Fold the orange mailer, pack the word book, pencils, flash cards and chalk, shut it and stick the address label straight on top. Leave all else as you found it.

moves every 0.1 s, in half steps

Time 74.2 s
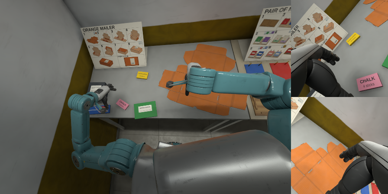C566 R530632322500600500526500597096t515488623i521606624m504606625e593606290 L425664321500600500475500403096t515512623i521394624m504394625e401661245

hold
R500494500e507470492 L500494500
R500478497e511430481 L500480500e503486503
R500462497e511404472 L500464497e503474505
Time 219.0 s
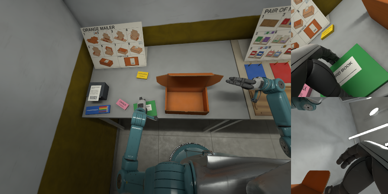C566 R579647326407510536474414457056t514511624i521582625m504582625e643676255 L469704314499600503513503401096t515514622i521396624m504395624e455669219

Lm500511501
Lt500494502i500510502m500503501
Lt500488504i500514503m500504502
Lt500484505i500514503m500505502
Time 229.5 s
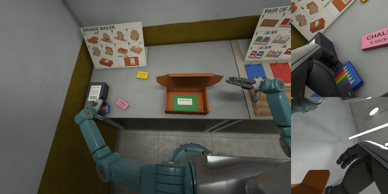C566 R579647326407511536474414457056t515511624i521582625m504582625e643676255 L400699318499600502504502400052t515489624i521423625m504422625e439652235

L514462493
L507480495
hold
hold
hold
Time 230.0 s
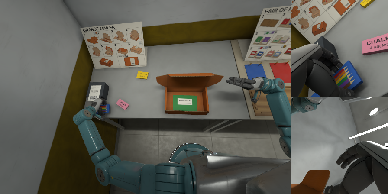C566 R579647326407511536474414457056t515511624i521582625m504582625e643676255 L402695317499600502504502400052t515489624i521423625m504422625e439651232

L532480496500502500500
L566464491
L581458486
L583460490
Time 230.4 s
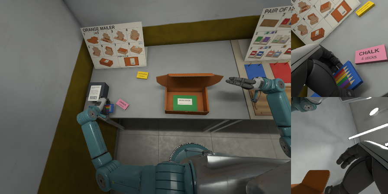C566 R579647326407510536474414457056t514511624i521582625m504582625e643676255 L413689315499600502503502400052t515489624i521423625m504422625e440653226

L589464495500502497500
L596468499500504497500
L602472504500504500500
L608478509500504500500
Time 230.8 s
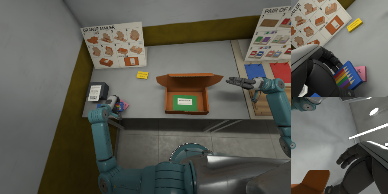C566 R579647326407510536474414457056t515511624i521582625m504582625e643676255 L430683315500600502502502400052t515489624i521423625m504422625e442655222

L609480512
L610482513498504499500
L610482513500504500500
L610484513501504498500e506508539
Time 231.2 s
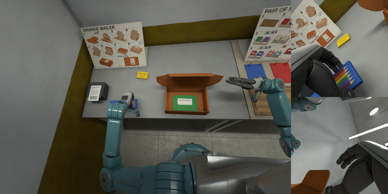C566 R579647326407511536474414457056t515511624i521582625m504582625e643676255 L456678317499600502499502400052t515489624i521423625m504422625e442656226

L610486510501504498500e508510546
L611488509e511512554
L611492509500504500500e517514563
L613494507e529522567
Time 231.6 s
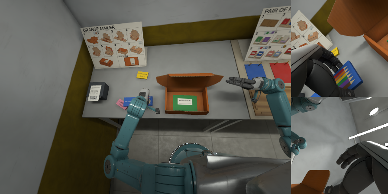C566 R579647326407511536474414457056t515511624i521582625m504582625e643676255 L480676319499600502497502400052t515489624i521423625m504422625e444659238

L612498505e543530569
L612500505500504497500
L614502503
L612502502
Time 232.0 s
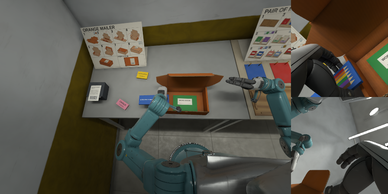C566 R579647326407511536474414457056t515511624i521582625m504582625e643676255 L504676320500600502495502400052t515489624i521423625m504422625e456665253

L612502502500504500500
L614502503
L614502503
L612502502500502500500
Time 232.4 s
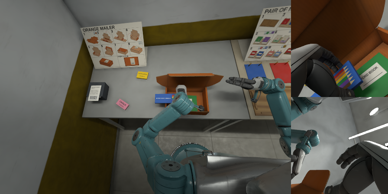C566 R579647326407511536474414457056t515511624i521582625m504582625e643676255 L528676321500600502493502400052t515489624i521423625m504422625e474671266

L612502502
L604502502501504498500
L567500502
hold
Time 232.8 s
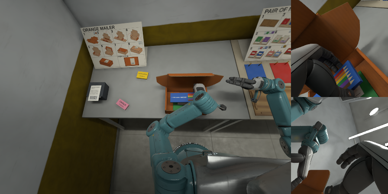C566 R579647326407510536474414457056t515511624i521582625m504582625e643676255 L548677321500600502491502400052t515489624i521423625m504422625e491672273

hold
hold
hold
R513500500502500489500t501495500i500505500m500505500 L500540500
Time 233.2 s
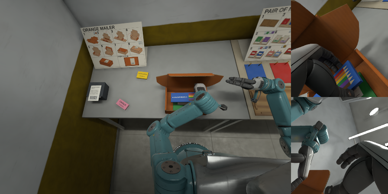C566 R579647326407511536474414457056t515511624i521582625m504582625e643676255 L548677321501600502491502400052t515489624i521423625m504422625e491672273

R525498498504500477500 L500580500
R530498496506500471500 L498594499e473520458
R530498496506498471500m500502500 L498584499e476516466
R528498498506498471500 L500566500500498500500e485510474
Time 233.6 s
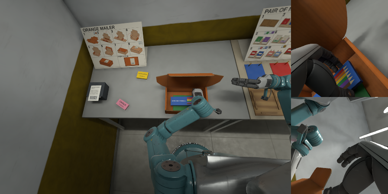C566 R585648325411526536458422454065t515507624i521587625m504587625e652672256 L548694321500600502491502400052t515489624i521423625m504422625e486676265

R528498498505500470500 L500544500e494506482
R530498496505500470500 L500520500500500500500
R530500496505500473500 L498508499t500486499i500509499m500505499
R528500498505500473500 Lt500495500i500503500m500502500
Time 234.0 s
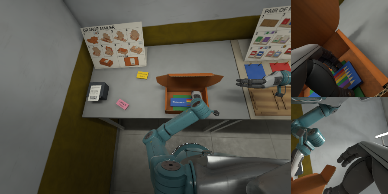C566 R591648325418543538443434451066t515507624i521587625m504587625e661666258 L548700321500600502492502400052t515490624i521422625m504422625e485677262

R527500497506498471500 L500492500t500501500i500499500m500499500
R528498495506498471500 L500456500t500501500i500499500m500499500
R528498495504500471500 L497418500
R528498498504500471500 L483404501t501500500i500499500m500499500
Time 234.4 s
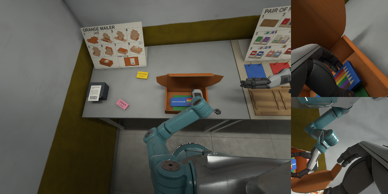C566 R598649324429558539431450448066t515507624i521587625m504587625e667659259 L547691321500600502492502400056t515492624i521421625m504420626e487675265

R528500498506500471500 L462416501t500504500i500496500m500496500
R527500497506500471500 L431448504t500510500i500487500m500489500
R525500495505498470500 L407476504t500508500m500489500
R524498497504498471500 L394492503t500503500i500493500
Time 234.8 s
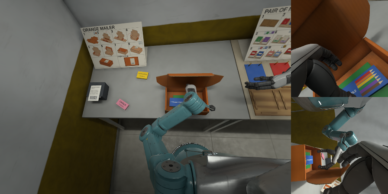C566 R604649323442570542422468446066t515507624i521587625m504587625e673653261 L534679322500600502492502400074t515499624i521410626m504411626e479672267

R527500497505500473500 L393494505t500499500e409478461
R528500498506500471500 L394494503e410472457
R527500497505500470500 L394494503
R525500495505500470500 L393496505
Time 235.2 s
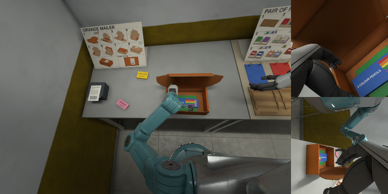C566 R610649323456578544418485445066t515507624i521587625m504587625e676646263 L514678322500600502492502400075t515498624i521408626m504408625e460667258

R525502495505500473500 L393496508
R527502497505498473500 L396498516500502500500
R525502498505498473500 L398500526500506500500
R516500500503500481500 L402502537500510500500
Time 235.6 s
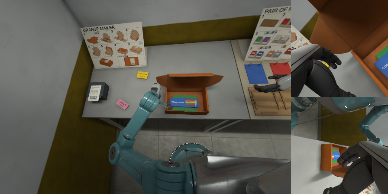C566 R617650322475584548417506445066t515507624i521587625m504587625e678641264 L489677326501600502489502401075t515498624i521408626m504408625e446658247

L411504542500512500500
R501500498 L445502529
L480502511
hold
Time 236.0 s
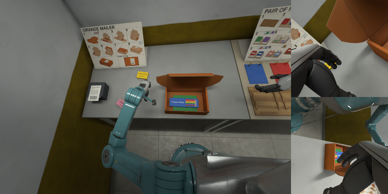C566 R617650322477585548417509445066t515507624i521587625m504587625e678641264 L477678332501600502484502401075t515498624i521408626m504408625e442654246

hold
hold
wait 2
R498500499
hold
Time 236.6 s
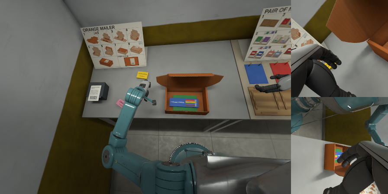C566 R617650322477585548417509445066t515507624i521587625m504587625e678641264 L477678332501600502484502401075t515498624i521408626m504408625e442654246

R498500499
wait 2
B500501500
B498509500
B496524500
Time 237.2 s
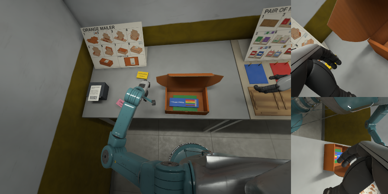C566 R615650322477585548417509445066t515507624i521587625m504587625e677641264 L475678332500600502484502401075t515498624i521408626m504408625e441654246

B494539501
B493547501
B493547501
R503500500 B494539500
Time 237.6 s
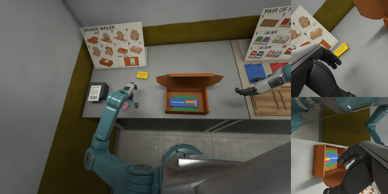C566 R594650320477585548417509445066t515507624i521587625m504587625e658641262 L454678329501600502485502401075t515498624i521408626m504408625e422654243

L503498500 B496524500
hold
hold
hold
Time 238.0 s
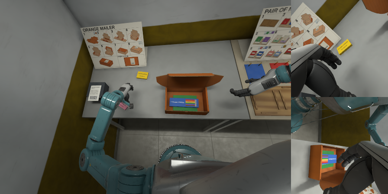C566 R591650319477585548417509445066t515507624i521587625m504587625e651641262 L451678329501600502485502401075t515498624i521408626m504408625e415654243

hold
hold
hold
hold
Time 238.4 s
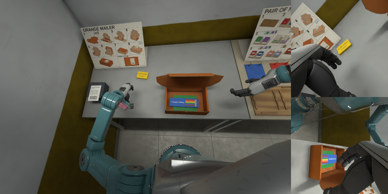C566 R591650319477585548417509445066t515507624i521587625m504587625e652641262 L450678329501600502485502401075t515498624i521408626m504408625e416654243

hold
L510508538500502500500
L520518575500504500500
L525520593500504500500
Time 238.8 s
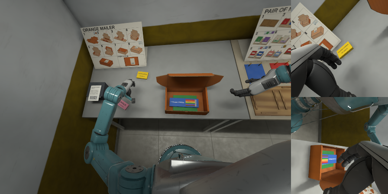C566 R590650319477585548417509445066t515507624i521587625m504587625e652641262 L453680339501600501483502401075t515498624i521408626m504408625e419655250

L524520592500504500500
L524520592502504501500
L524522592502504501500
L525522593503504500500
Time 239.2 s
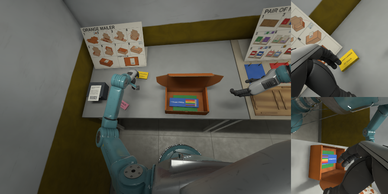C566 R590650319477585548417509445066t515507624i521587625m504587625e652641262 L458685358501600501480501402075t515498624i521408626m504408625e430656266

L525524590503504500500
L526534586502504501500
L526544580
L520556565
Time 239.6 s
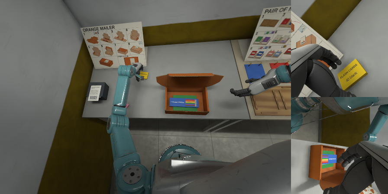C566 R590650319477585548417509445066t515507624i521587625m504587625e652641262 L463693376500600501478501402075t515498624i521408626m504408625e443653280

L516558546
L509540523
hold
hold
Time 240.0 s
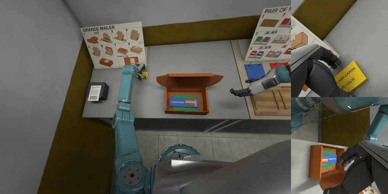C566 R590650319477585548417509445066t515507624i521587625m504587625e652641262 L465699380500600502478502402075t515498624i521408626m504408625e450651285

hold
L499518502
L499530502
L500524500
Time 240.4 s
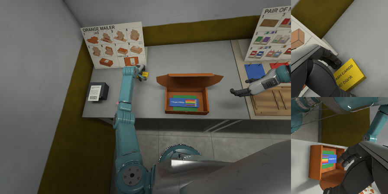C566 R590650319477585548417509445066t515507624i521587625m504587625e652641262 L464703380500600502478502402075t515498624i521408626m504408625e451652285

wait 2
Lt501499500
Lt501494500i500505500m500505500
Lt500488500i500510500m500511500
Lt500487500i500511500m500512500
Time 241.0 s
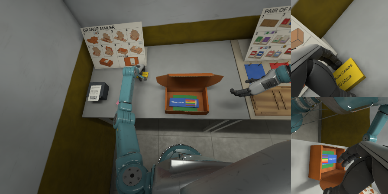C566 R590650319477585548417509445066t515507624i521587625m504587625e652641262 L464703380500600502478502402067t515495624i521413626m504413626e451652285

Lt500487500i500511500m500512500
Lt500488500i500512500m500512500
Lt500499500i500512500m500506500
Lt501497500i500500499m500500499
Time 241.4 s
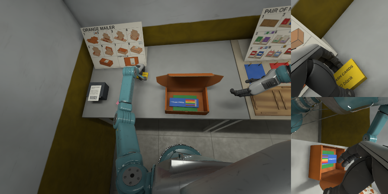C566 R590650319477585548417509445066t515507624i521587625m504587625e652641262 L465703380500600502478502402051t515490624i521424626m504424626e451652285

Lt501491500i500501499m500500499
Lt501485499i500503499m500501499
Li500505499m500503499
Lt501486499i500508499m500505499
hold
L502500501
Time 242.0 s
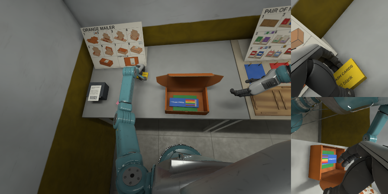C566 R590650319477585548417509445066t515507624i521587625m504587625e652641262 L464703380500600502478502402050t515488624i521423625m504423625e451652285

L502490501
L502472501
L500452500
L498456499
